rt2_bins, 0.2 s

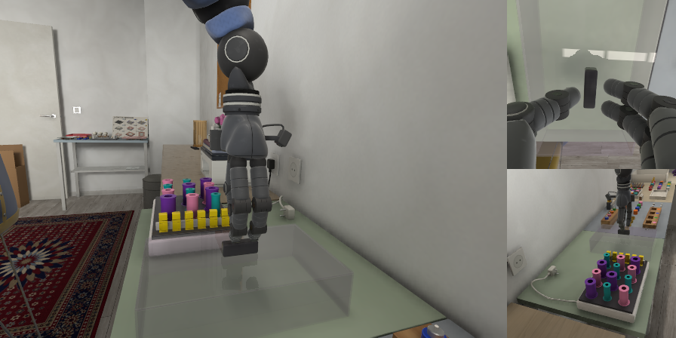R 675 -349 129, 0 -5 -100, -1 -100 5, 27, tips 0 -25 177, 15 24 178, -15 24 178. Base. Camera 556 -750 301, 32 93 -18, 95 -32 4

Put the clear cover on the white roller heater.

0 128 128 123 128 128 128 210 128 128 128 128 128 128 128 128 128 128 128 128
